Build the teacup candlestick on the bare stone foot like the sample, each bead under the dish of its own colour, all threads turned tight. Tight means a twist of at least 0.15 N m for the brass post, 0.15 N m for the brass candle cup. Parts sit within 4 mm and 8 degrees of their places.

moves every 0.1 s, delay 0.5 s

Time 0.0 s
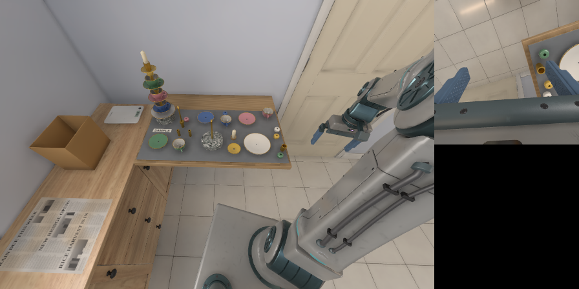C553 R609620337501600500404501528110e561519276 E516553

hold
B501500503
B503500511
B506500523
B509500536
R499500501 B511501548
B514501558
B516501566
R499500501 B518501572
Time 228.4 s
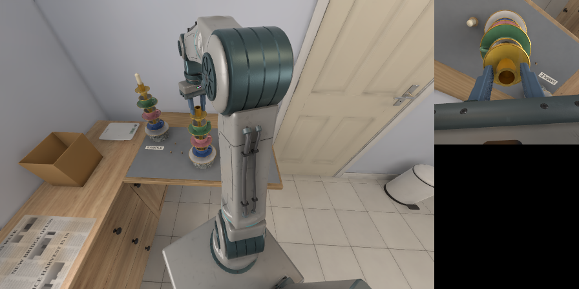C547 R483594383500600500423500436038e510520301 E469548

R500500500501439500500
R500500500501439501500
R500500500500440501500
R500500500500439500500
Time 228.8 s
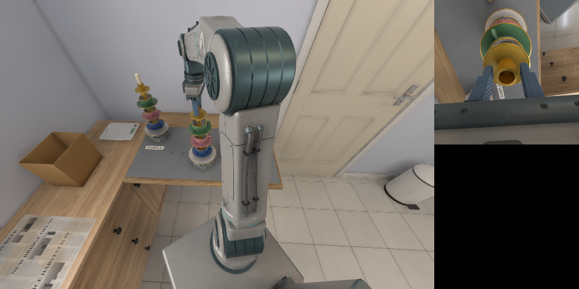C547 R483594383500600500507500400038e511520302 E469548

R500500500501439500500
R500500500501443501480
R500500500501463501500
R501500500500489500500
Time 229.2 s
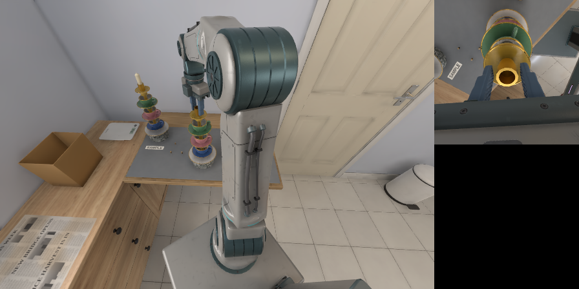C547 R483594383500600500572500430038e512520302 E469548

R499500500500520500500
R499500500499544500500
R499500500499558499500
R499500500499561499500e501500501
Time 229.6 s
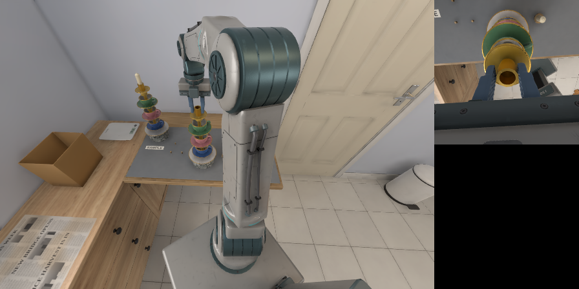C547 R483594383500600500600500506028e513520302 E469548

R500500500499561499500
R500500500499561499500
R500500500499561499500
R500500500499560499500
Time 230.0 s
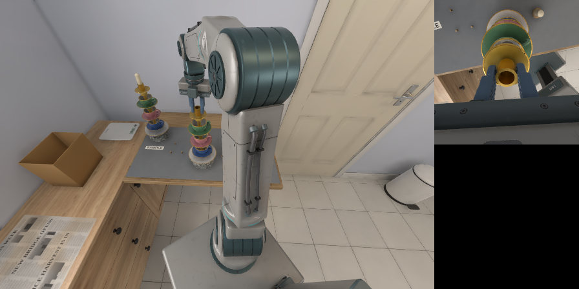C547 R483594383500600500595500470028e512520302 E469548

R500500500499560500500
R500500500498561500500
R500500500498561500500
R499500500498561500500
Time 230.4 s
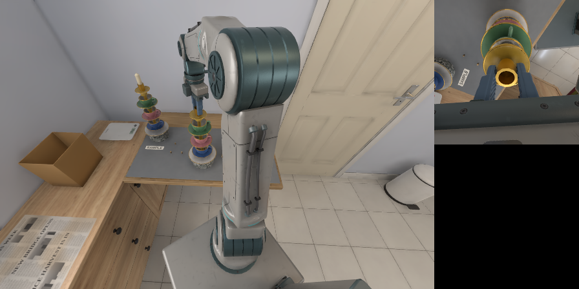C547 R483594383500600500541500409028e512520302 E469548

R499500500498561500500
R500500500498561501500
R499500500499561501500
R499500500499561501500
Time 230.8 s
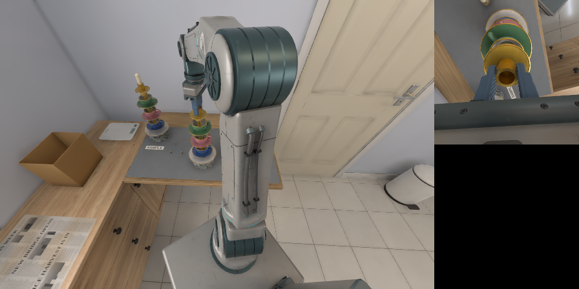C547 R483594383500600501460501408028e511520301 E469548

R499500500499561501500
R499500500499561501500
R499500500499561501500
R499500500499561501500
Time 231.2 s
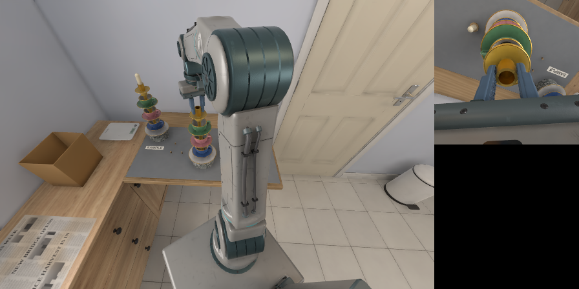C547 R483594383500600501405501468028e510520301 E469548

R499500500499561500500
R499500500499560500500
R499500500499560500500
R499500500499561500500
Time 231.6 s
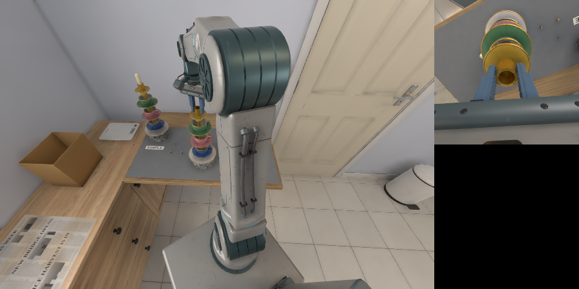C547 R483594383500600501413500550028e509520301 E469548

R499500500499561500500
R499500500499561500500
R499500500499561500500
R499500500499557500500
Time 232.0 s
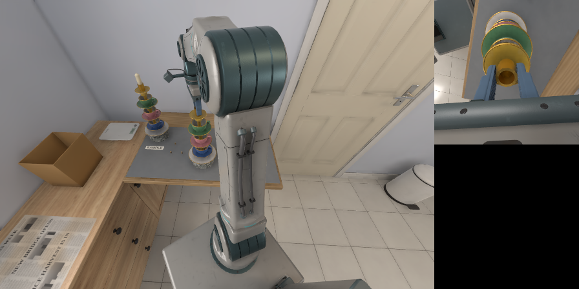C547 R483594383500600501478499598028e508520301 E469548

R499500500499537500500
R499500500499516500500
hold
hold
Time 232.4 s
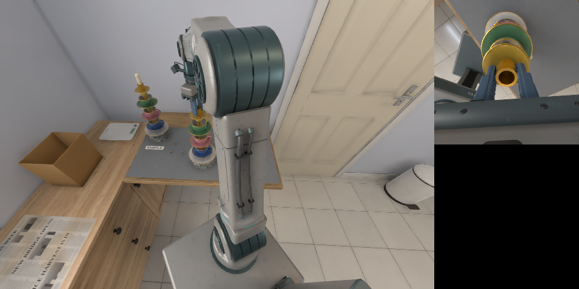C547 R483594383501600501567499575028e507520300 E469548

R499500500500476501510
R499500500500453501500
R499500499500440501500
R499500499500439501500
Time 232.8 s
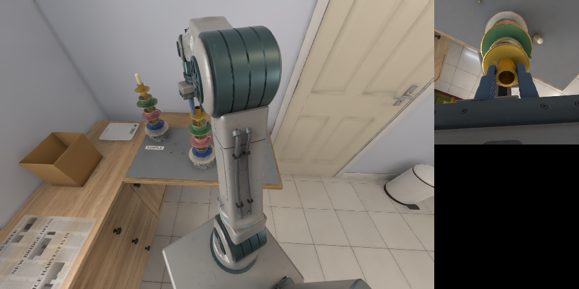C547 R483594383501600500587499548028e506520300 E469548

R499500499500438501500
R501500500500438501500
R501500500500439500500
R501500500500440500500
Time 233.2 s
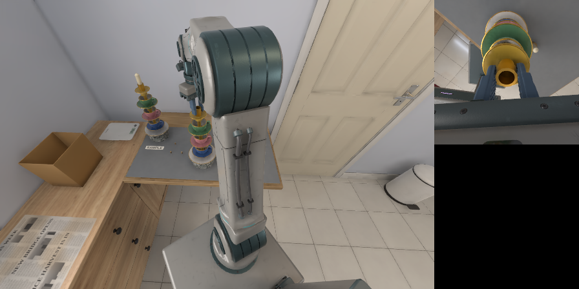C547 R483594383501600500562499578028e507520300 E469548

R500500500501440500500
R501500500501439501500
R501499500500439501500e506500502
R501499500500439500500
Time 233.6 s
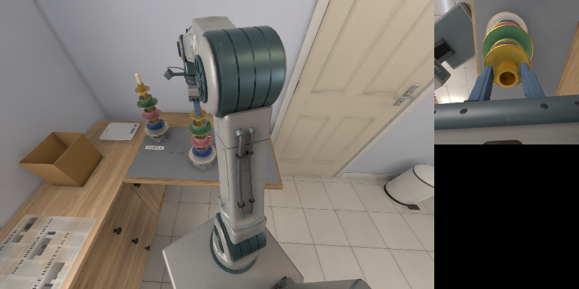C547 R483594382500600500483500598038e508520300 E469548

R501500501500439500500
R500500500500439500500
R500500500501440501500
R500500500501440501500
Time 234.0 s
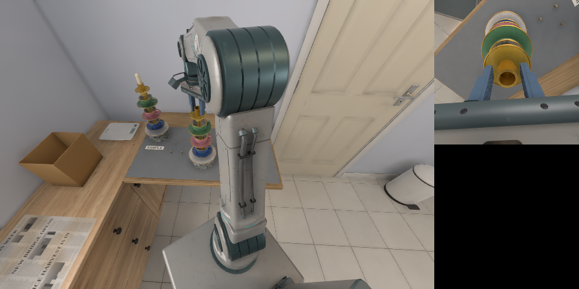C547 R483594382500600500410499544038e509520300 E469548

R500500500501439500500
R499500500500439500500
R500500501500439500500
R500500500500440501500
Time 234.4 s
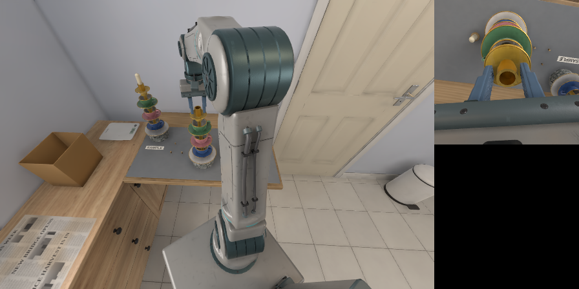C547 R483594382500600500404500473038e510520301 E469548

R500500500501440501500
R500500500501439501500
R500500500501439500500
R500500500501439500500
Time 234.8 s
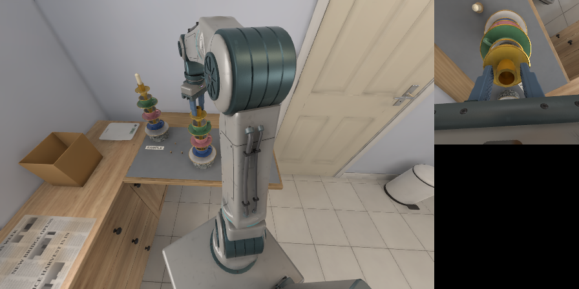C547 R483594382500600500456499410038e511520301 E469548

R500500500501440500500
R500500500501440501500
R500500500500439501500
R500500500500443500480
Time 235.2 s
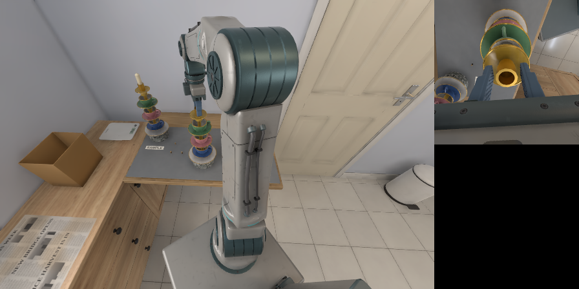C547 R483594383500600500537500407038e512520302 E469548

R500500500501463500500
R500500500501489500500
R500500500500520500500
R500500500500544500500
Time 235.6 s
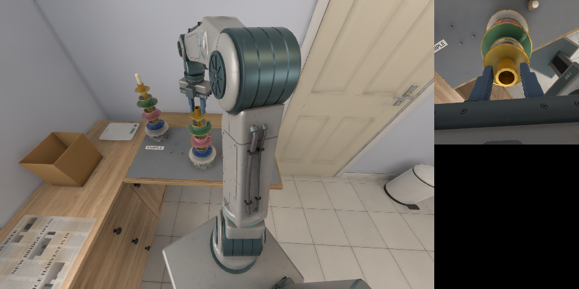C547 R483594383500600500594500465038e513520302 E469548

R500500500500558500500
R500500500499561500500
R500500500499561500500
R500500500499560499500
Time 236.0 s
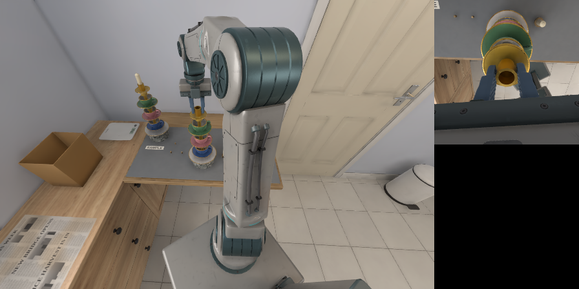C547 R483594383501600500600499504028e513521302 E469548

R500500500499561499500
R500500500498561500500
R500500500498561500500
R500500500498560500500
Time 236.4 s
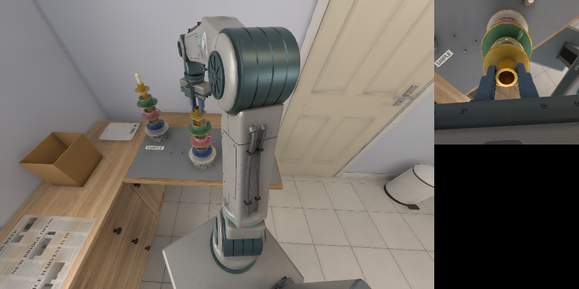C547 R483594383500600500574500433028e512520302 E469548

R500500499498561500500
R500500499498561500500
R500500499498561500500
R500500500498561500500
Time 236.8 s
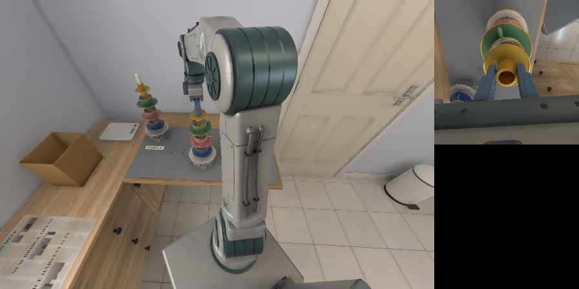C547 R483594383500600501500501400028e511520301 E469548

R500500500498561500500
R500500499499561501500
R500500499499561501500
R500500500499561500500
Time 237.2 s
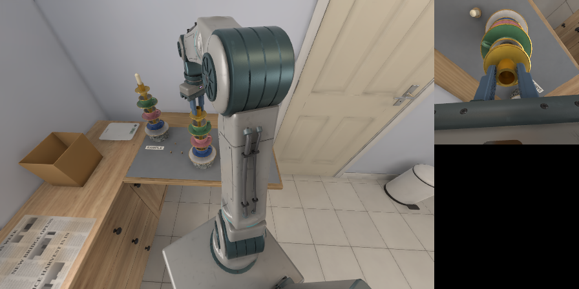C547 R483594383500600501426501433028e510520301 E469548

R500500500499560500500
R500500499499560500500
R500500499499561500500e502500500
R500500499499561500500
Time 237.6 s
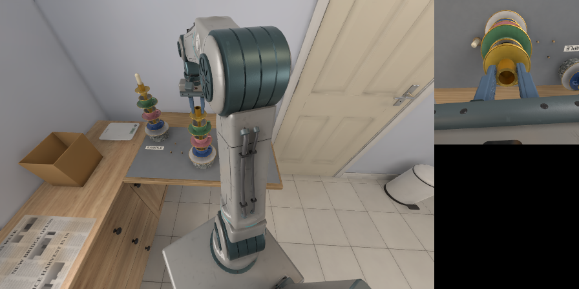C547 R483594382500600501401500511028e509520301 E469548

R500500499499561500500
R500500499499561500500
R500500500499561500500
R500500500499561500500
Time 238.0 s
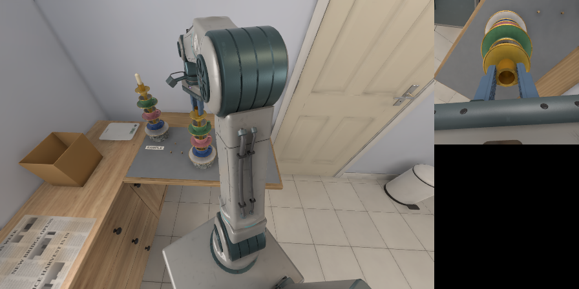C547 R483594383500600501441499581028e508520300 E469548

R500500500499561500500
R500500500499557501500
R500500500499537501500
R500500500499516501500
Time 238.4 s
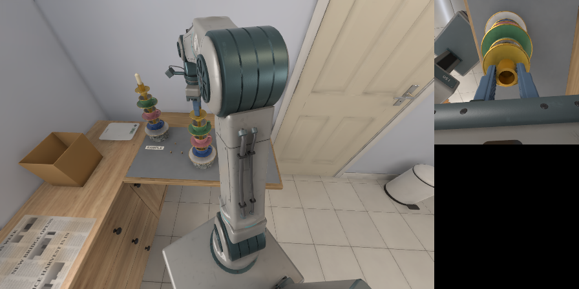C547 R483594383501600501531499595028e508520300 E469548

hold
hold
R500500499499477501510
R500500499499454501500
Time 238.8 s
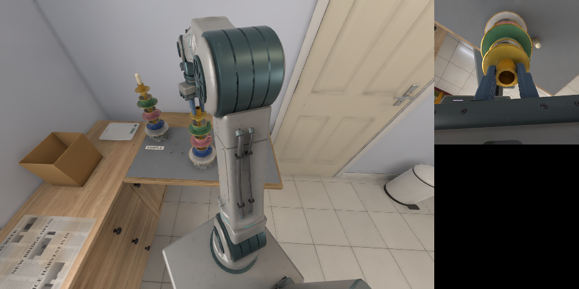C547 R483594383501600501585499553028e508520300 E469548

R500500499500442501500
R500500500500441501500
R500500500500441500500
R500500500500441500500
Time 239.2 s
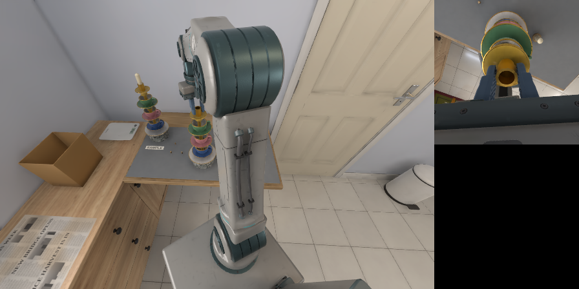C547 R483594383501600501587499549028e507520300 E469548

R500500500501441501500
R501500499501441501500
R501500500500441500500
R500500500500441500500
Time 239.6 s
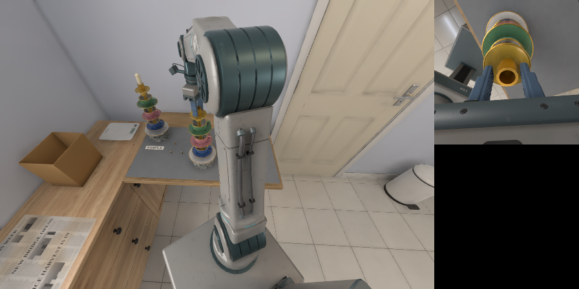C547 R483594382500600500527500596038e508520300 E469548

R500500501500441500500
R500500500501441501500
R500500500501441501500
R500500500500441500500
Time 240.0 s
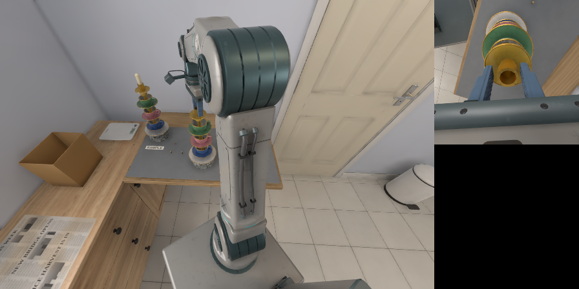C547 R483595382500600501449499586038e509520300 E469548

R500500500500441500500
R500500500500441500500
R500500500501441501500
R500500500501441501500
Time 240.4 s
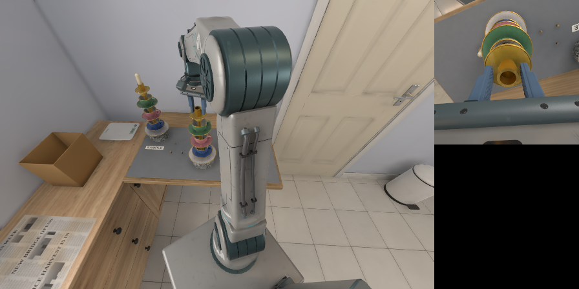C547 R483595382500600501402499522038e509520301 E469548

R500500500501441500500
R500500500501441500500
R500499500500441500500
R501500500500445500476
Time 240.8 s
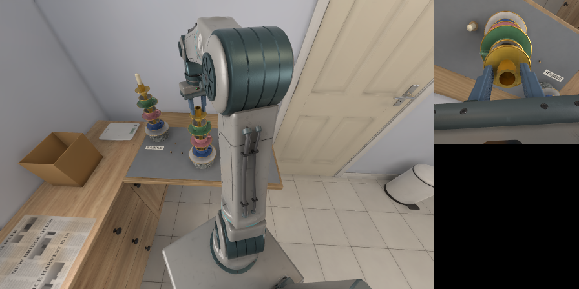C547 R483595382500600500417500444038e510520301 E469548

R500500500500465500500
R500500500500490500500
R500500499500520500500
R500500499500543500500
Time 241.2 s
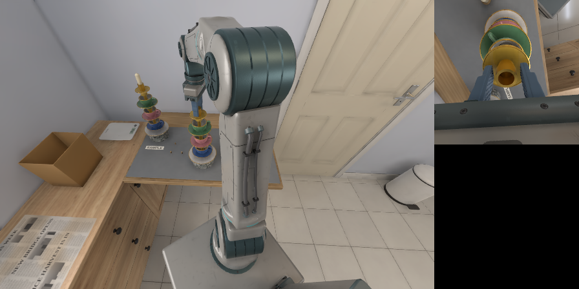C547 R483595382500600500484500401038e511520301 E469548

R500500499500556500500
R500500499499559500500
R500500500499559500500
R500500500499559500500
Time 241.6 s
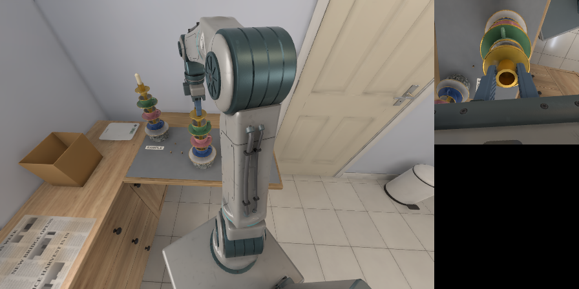C547 R483594383500600500521500402028e511520302 E469548

R500500500499560500500
R500500500498560500500
R500500500498560500500
R501500500498559500500
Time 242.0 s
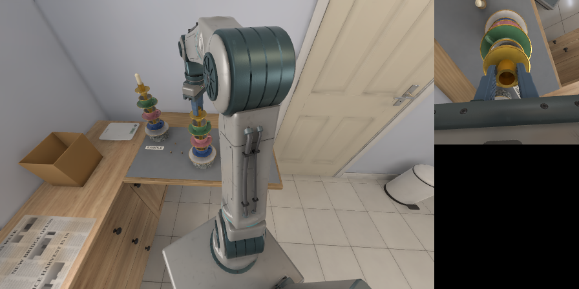C547 R483595382499600500449500414028e511520301 E469548

R501500500499559500500
R501501500499557500500
R501501500499545500500
R501501500499531500500
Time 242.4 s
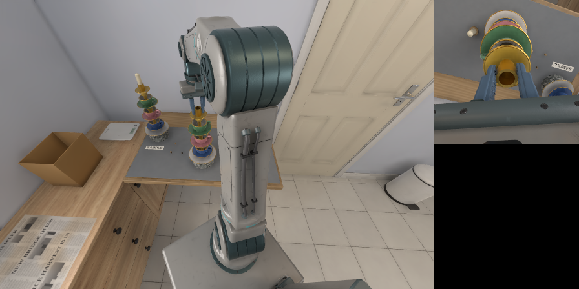C547 R483595382500600501401500489028e510520300 E469548

R501502500499522500500
R501502500499520500500
R501503500499520500500
R502503500499520500500e503500501
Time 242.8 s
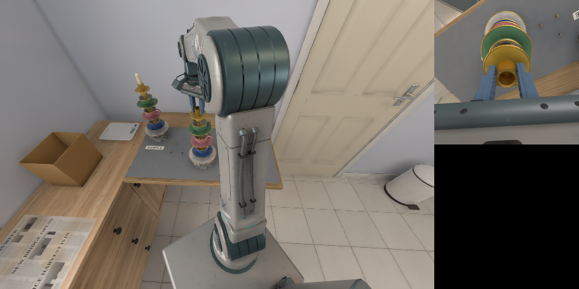C547 R483595382500600501416499555028e509520300 E469548

R502503500499520500500
R502503500499520500500
R501503499499520499500
R502503499499520499500
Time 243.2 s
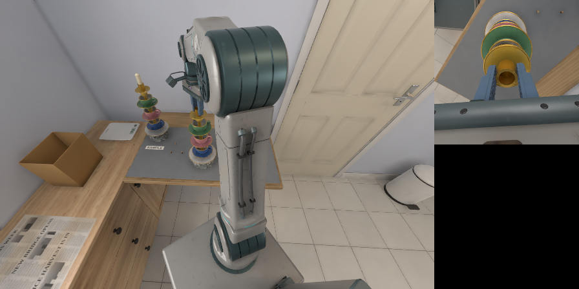C547 R483595383500600501438499578028e508520300 E469548

R502503499499520499500
R502503499499520499500
R502503499499520499500
R502503499499520499500
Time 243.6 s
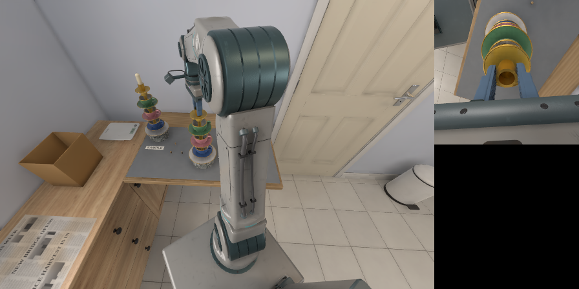C547 R483595383500600501465499594028e509520300 E469548

R502503499499516499500
R502503499499511500500
R500500500500499500500
hold
